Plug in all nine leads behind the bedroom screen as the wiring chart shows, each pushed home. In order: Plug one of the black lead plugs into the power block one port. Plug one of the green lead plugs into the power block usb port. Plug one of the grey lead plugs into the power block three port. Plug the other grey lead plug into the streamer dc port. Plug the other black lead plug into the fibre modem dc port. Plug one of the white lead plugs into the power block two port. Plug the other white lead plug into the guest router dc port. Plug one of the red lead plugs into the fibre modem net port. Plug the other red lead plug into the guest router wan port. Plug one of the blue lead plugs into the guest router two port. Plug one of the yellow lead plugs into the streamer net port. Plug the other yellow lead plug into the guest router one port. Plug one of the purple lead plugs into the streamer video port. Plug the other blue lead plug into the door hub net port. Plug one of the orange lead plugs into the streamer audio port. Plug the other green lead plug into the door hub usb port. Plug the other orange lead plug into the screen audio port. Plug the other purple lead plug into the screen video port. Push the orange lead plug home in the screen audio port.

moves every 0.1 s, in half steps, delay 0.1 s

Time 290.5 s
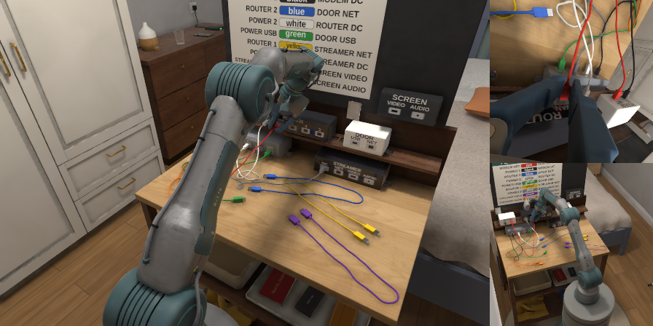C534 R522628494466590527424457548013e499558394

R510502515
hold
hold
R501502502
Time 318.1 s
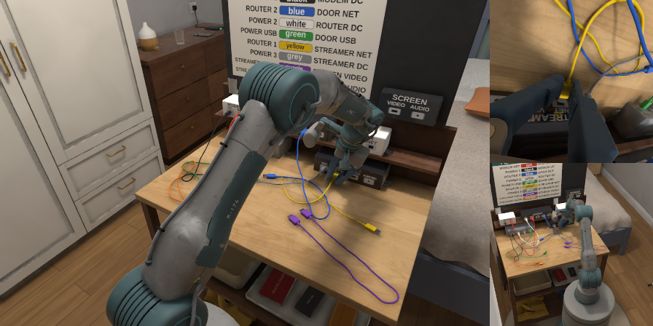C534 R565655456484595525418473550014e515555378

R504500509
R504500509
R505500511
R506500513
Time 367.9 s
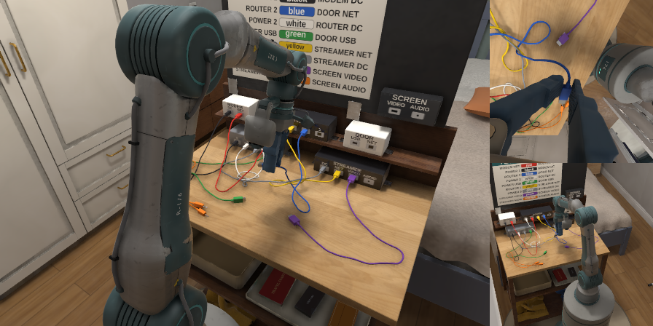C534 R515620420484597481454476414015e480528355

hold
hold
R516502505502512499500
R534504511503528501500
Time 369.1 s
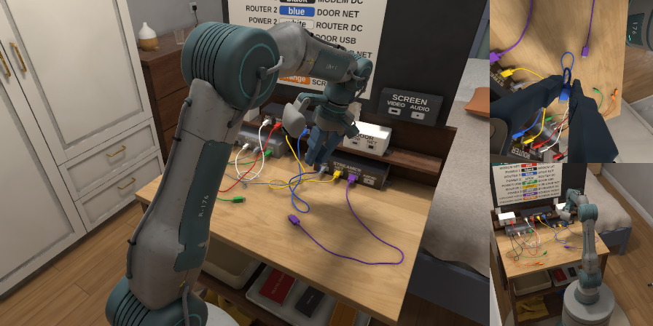C534 R545622431474596504408476469015e497535362

R583508530507562497500
R583508530506562497500
R584508531506562496500
R583508530506560495500
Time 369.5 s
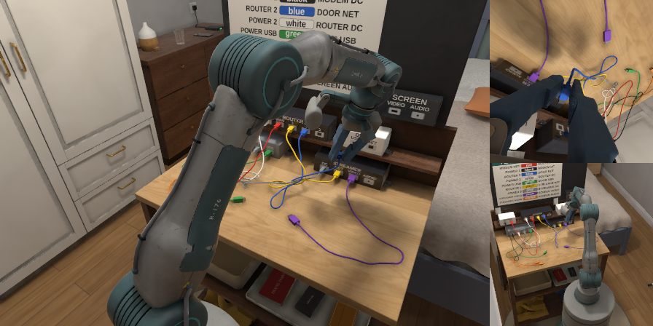C534 R562624437480596519403477511015e505540364

R582510529507558494500
R575512528506554494500
R558520531504538494500
R541530532502520496500
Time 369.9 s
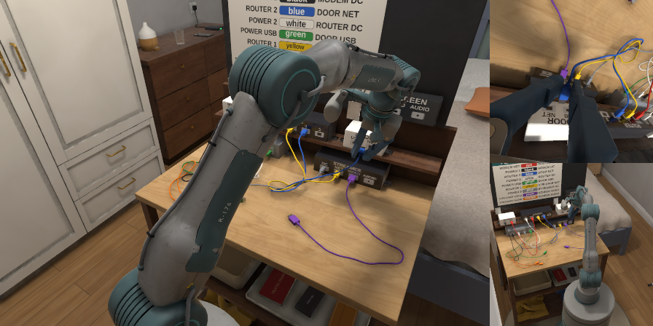C534 R579626443491596528415478547015e512545366

R523526528
R512514518
R504502509501500497500
R501502504
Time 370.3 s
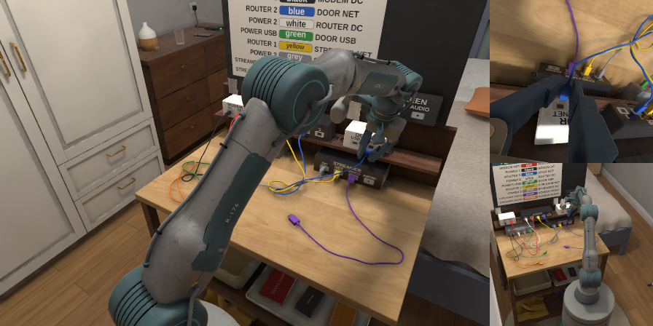C534 R584630448494596529417479552015e516550370

hold
R498502501
hold
hold
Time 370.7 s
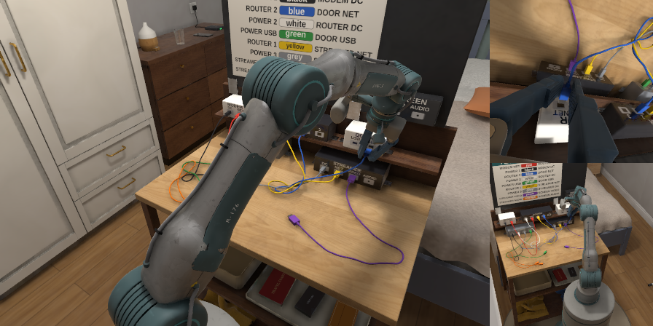C534 R585630449494596529417479552015e517551370

hold
hold
hold
hold
hold
R494500499
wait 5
R498500501
R500500500
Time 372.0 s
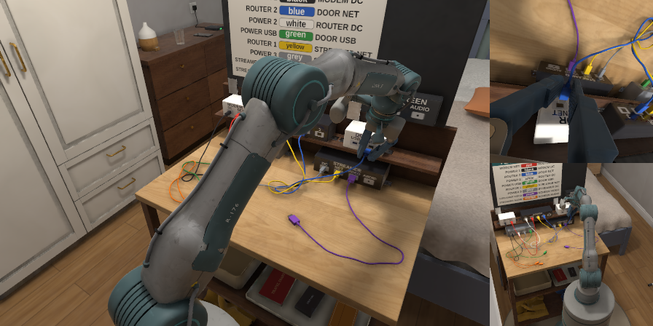C534 R584630449494596529417479552015e516551370

R501500502499502498500
R501500502
R501498504
R503500508
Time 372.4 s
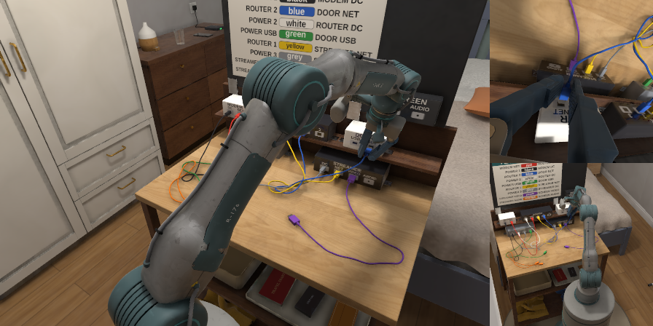C534 R585630450495596528417480553015e517551371

R504500509
R504500509
R505500511
R506500513
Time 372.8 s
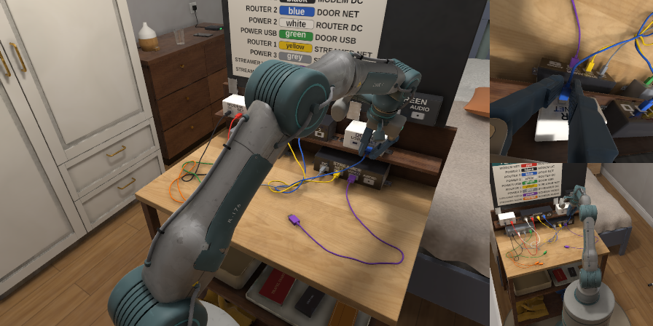C534 R586630451495596528417480553015e518553372

R506500513
R508500514
hold
hold
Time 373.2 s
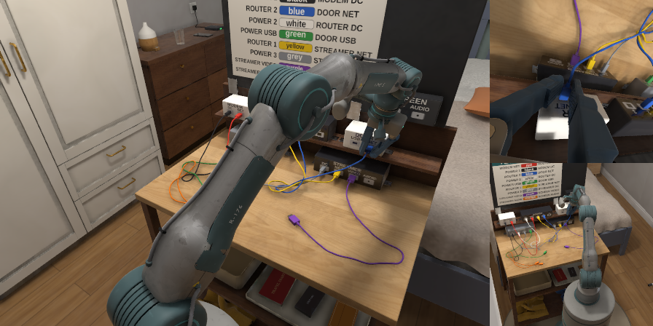C534 R587630453495596528417480553014e519555374

R500502503
R498502497
hold
hold
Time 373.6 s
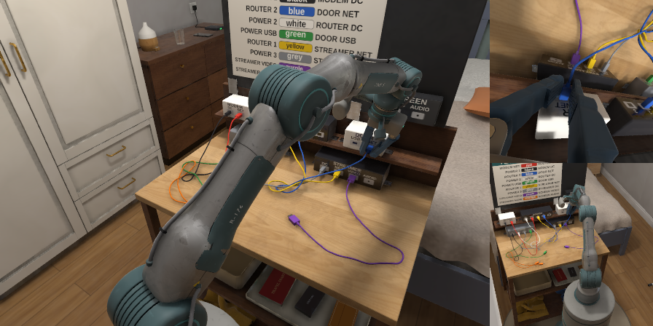C534 R587630453495596528417480553014e519555374

R496500498
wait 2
R496500498500500500510
R496500498500500500508
hold
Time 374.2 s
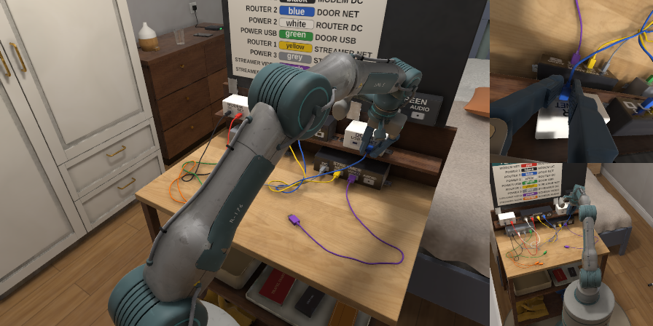C534 R587630453495596528417480552018e519554373

hold
R496490491
R492468479497500500500
R478456454496500501500
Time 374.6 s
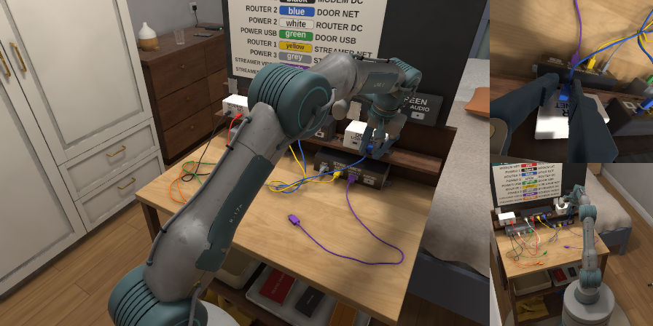C534 R587630453495596528417480552023e519554373

R456460431495498503500
R434474419495498503500
R419482422492498503500
R410492429492500503500
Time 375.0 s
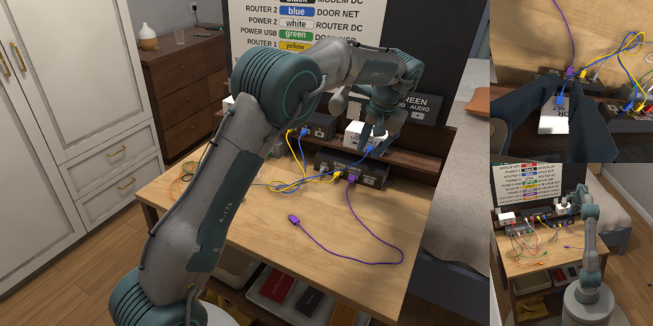C534 R579622440493596526417480552023e511543365

R404498438493500505500
R400500443493500505500
R398500447492498506500
R400502447492498506500
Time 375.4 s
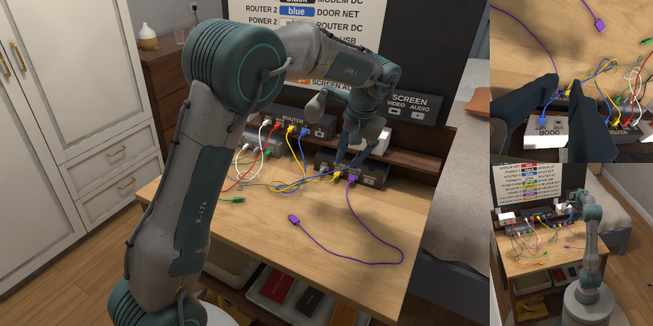C534 R561620427492597522418481553023e496532354

R406502451493498505500
R421502459495500503500
R441502470495500503500
R464502483
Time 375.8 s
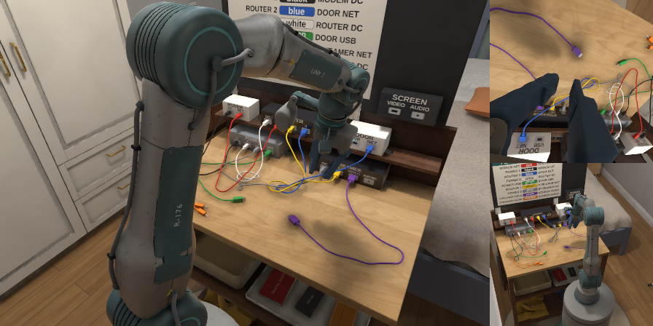C534 R542620418489598518418481554023e484526345

R483502492
hold
hold
hold
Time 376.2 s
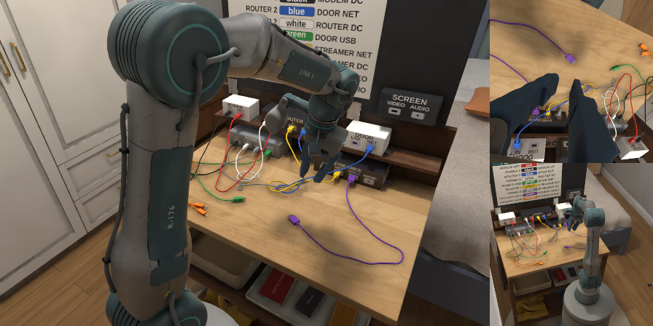C534 R537621415488598516418481554023e481525343

R476506504500508500497
R452512508500520500500
R423520516501532502500
R404524519502540503500
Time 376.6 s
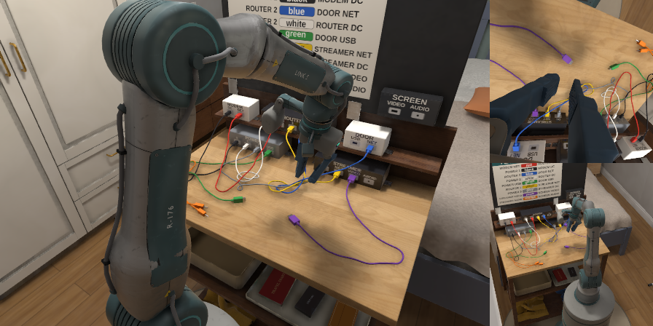C534 R533622416489598517421481559020e479525342

R393526521503544503500
R390526522503546503500
R391528522503548503500
R390530522505548503500
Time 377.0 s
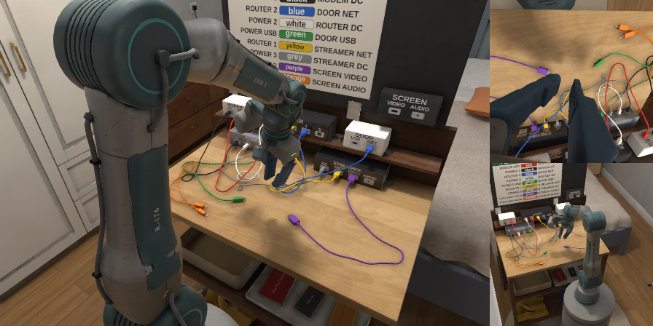C534 R513627421494598521443479580020e470523337

R390528523505548503500
R390528520505548502500
R393530522504548501500
R394534520504548501500
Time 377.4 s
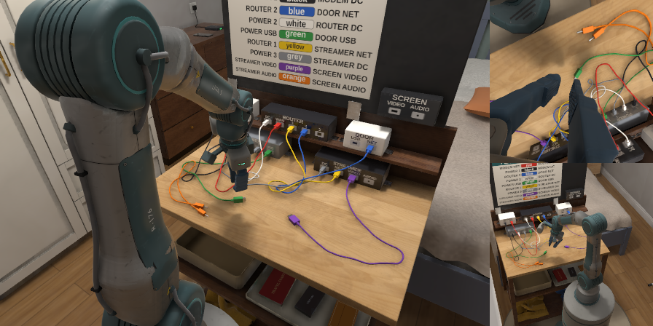C534 R490633426501597525474476594020e465522333

R399544520506548501500
R406554517506548502500
R426558515504542502500
R447556511504534502500
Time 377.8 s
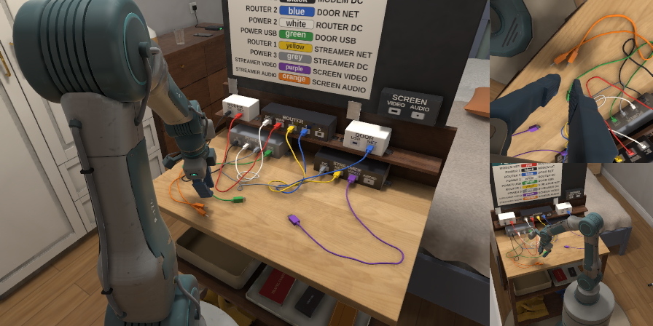C534 R470641431510596526507473596020e462523339

R470542503502522502500
R484528500502512501500
R494514500500506500500
R496508499500504500500
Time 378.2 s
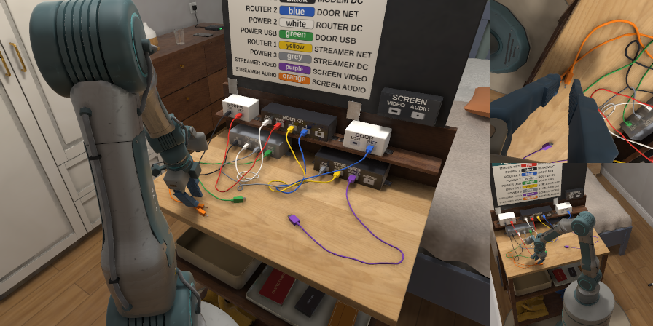C534 R462650432514596526524472593020e460524347

R499504498
R501504498
hold
hold
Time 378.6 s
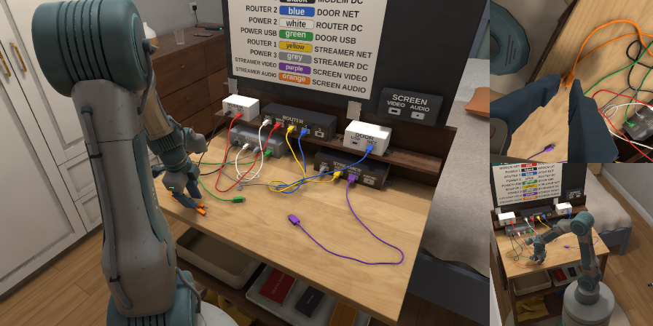C534 R461651432514596525526472592020e459524348

R499502498
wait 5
R503502497
hold
hold
hold
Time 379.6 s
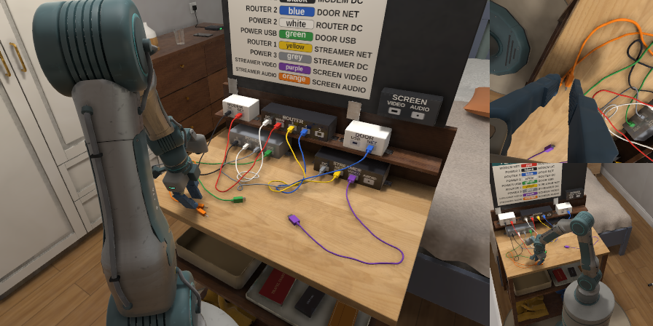C534 R462651432514596525526472592020e459525348

R508502493489504493480
R515502487476508484500
R522504483466514477500
R526502477458518474500
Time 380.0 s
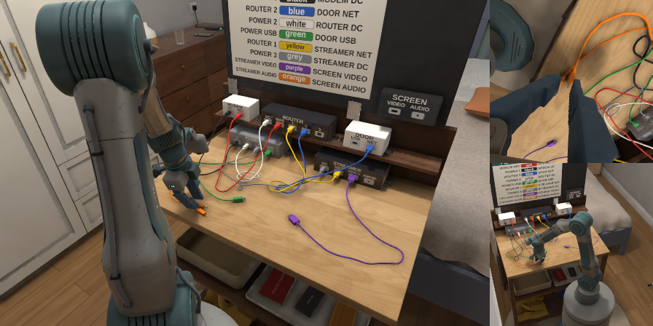C534 R463651431520597517527478594019e459525352

R529500475454520472500
R527502475455522472500
R522514479465518477500
R515526485476512484500
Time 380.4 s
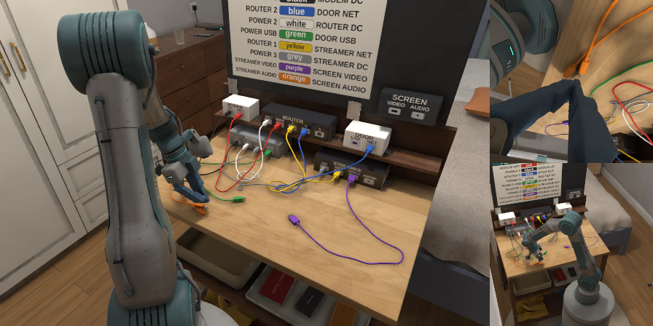C534 R469651427537592485538500592000e455531367

R509532490488506492500
R504528498
R501518513
R499508529
